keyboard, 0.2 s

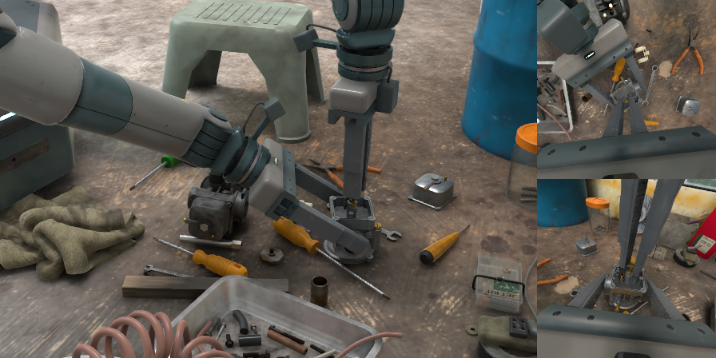R 127 546 824, 84 54 -1, -1 0 -100, 88. L 124 479 823, 1 100 0, 40 0 92, 13. Camera 590, 0 50 87, 100 -1 0

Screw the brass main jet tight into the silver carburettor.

R> x8 L> f1 q6
